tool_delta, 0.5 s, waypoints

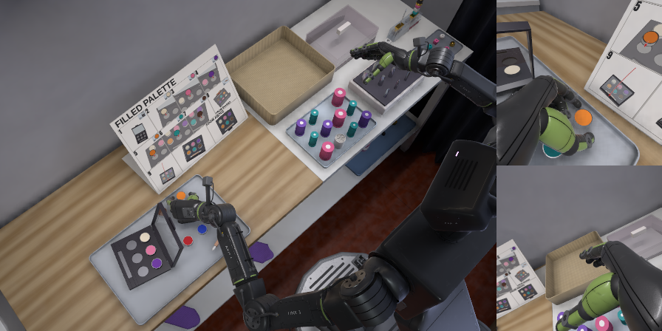R 350 1084 900, -83 52 -20, -19 7 98, 96, tips 15 -12 123, 21 106 124, 4 106 125, -13 107 122, -28 104 102. L -198 1361 590, -17 73 66, 97 0 25, 28, tips 15 -17 124, 15 -76 125, 6 -44 74, -10 -40 65, -21 -39 59. Base. Camera 1378, 1 89 46, 100 -1 0

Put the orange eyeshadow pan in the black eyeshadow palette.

R500500500500500500500 L499500501500500500483t500491500i500509500m500500500r500500500l500500500
